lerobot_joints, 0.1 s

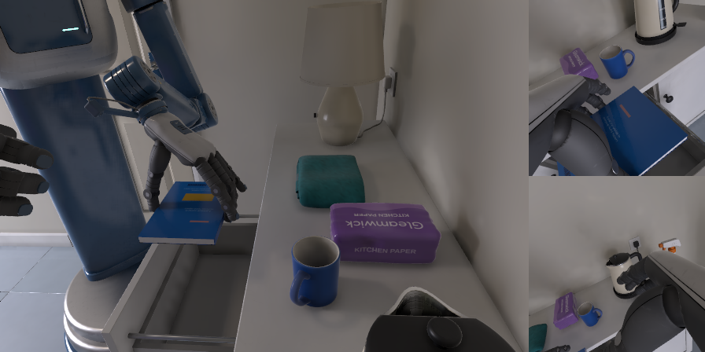R joints 31 49 -26 114 -105 52 -131, 714 -155 1151, -5 79 -61, 100 9 4, 136, tips 21 -16 175, 30 148 177, 6 149 178, -18 150 173, -40 147 146. L joints 9 13 -36 123 -13 -99 72, 593 63 897, 10 -24 -97, -83 -55 5, 136, tips 24 4 175, 34 -179 161, 5 -157 180, -31 -150 173, -49 -165 132. Torso joints 489. Camera 1152 -142 1281, -70 52 -49, 63 77 -8
{"right_j1.pos": 31.0, "right_j2.pos": 48.9, "right_j3.pos": -26.1, "right_j4.pos": 113.9, "right_j5.pos": -105.1, "right_j6.pos": 52.1, "right_j7.pos": -131.5, "right_grip.pos": 100, "right_thumb_x.pos": 21.3, "right_thumb_y.pos": -15.5, "right_thumb_z.pos": 175.3, "right_index_x.pos": 29.9, "right_index_y.pos": 148.5, "right_index_z.pos": 177.0, "right_middle_x.pos": 5.6, "right_middle_y.pos": 149.2, "right_middle_z.pos": 177.9, "right_ring_x.pos": -17.8, "right_ring_y.pos": 149.7, "right_ring_z.pos": 172.7, "right_little_x.pos": -39.9, "right_little_y.pos": 147.0, "right_little_z.pos": 145.8, "left_j1.pos": 9.1, "left_j2.pos": 12.5, "left_j3.pos": -36.2, "left_j4.pos": 123.4, "left_j5.pos": -13.1, "left_j6.pos": -99.5, "left_j7.pos": 72.4, "left_grip.pos": 100, "left_thumb_x.pos": 23.7, "left_thumb_y.pos": 3.8, "left_thumb_z.pos": 175.1, "left_index_x.pos": 33.5, "left_index_y.pos": -178.8, "left_index_z.pos": 161.0, "left_middle_x.pos": 4.5, "left_middle_y.pos": -156.8, "left_middle_z.pos": 179.5, "left_ring_x.pos": -30.8, "left_ring_y.pos": -149.5, "left_ring_z.pos": 173.0, "left_little_x.pos": -49.2, "left_little_y.pos": -165.5, "left_little_z.pos": 132.2, "t1.pos": 488.8}

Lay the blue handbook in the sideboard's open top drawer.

{"right_j1.pos": 31.0, "right_j2.pos": 48.9, "right_j3.pos": -26.1, "right_j4.pos": 114.0, "right_j5.pos": -105.2, "right_j6.pos": 52.1, "right_j7.pos": -131.5, "right_grip.pos": 100, "right_thumb_x.pos": 21.2, "right_thumb_y.pos": -15.5, "right_thumb_z.pos": 175.3, "right_index_x.pos": 29.9, "right_index_y.pos": 148.4, "right_index_z.pos": 177.0, "right_middle_x.pos": 5.6, "right_middle_y.pos": 149.1, "right_middle_z.pos": 178.0, "right_ring_x.pos": -17.8, "right_ring_y.pos": 149.7, "right_ring_z.pos": 172.7, "right_little_x.pos": -39.9, "right_little_y.pos": 147.0, "right_little_z.pos": 145.9, "left_j1.pos": 8.5, "left_j2.pos": 12.8, "left_j3.pos": -36.3, "left_j4.pos": 123.0, "left_j5.pos": -13.4, "left_j6.pos": -98.5, "left_j7.pos": 72.7, "left_grip.pos": 99, "left_thumb_x.pos": 20.9, "left_thumb_y.pos": -14.3, "left_thumb_z.pos": 176.6, "left_index_x.pos": 33.4, "left_index_y.pos": -178.6, "left_index_z.pos": 161.2, "left_middle_x.pos": 6.6, "left_middle_y.pos": -142.6, "left_middle_z.pos": 182.0, "left_ring_x.pos": -30.5, "left_ring_y.pos": -141.4, "left_ring_z.pos": 175.0, "left_little_x.pos": -48.6, "left_little_y.pos": -167.1, "left_little_z.pos": 130.4, "t1.pos": 488.8}
